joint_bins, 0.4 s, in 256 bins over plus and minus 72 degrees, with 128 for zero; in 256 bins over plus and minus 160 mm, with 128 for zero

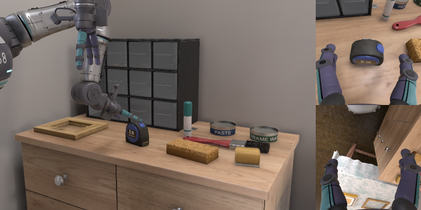R joints 147 -6 56 89 -26 -69 -28, 272 47 280, 0 0 -100, 0 100 0, 83, tips 0 -50 96, 8 49 97, -8 49 97. L joints 119 28 -5 131 25 75 88, 297 363 89, 55 64 -54, 76 -65 0, 83, tips 0 50 96, 8 -49 97, -8 -49 97. Torso joints 447. Camera 459 -580 331, -8 97 -21, 100 8 0

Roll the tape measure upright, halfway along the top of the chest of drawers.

128 128 128 128 128 128 128 255 128 128 128 128 128 128 128 128 128 159 126 117 136 137 95 114 255 128 128 128 128 128 128 128 128 128 128
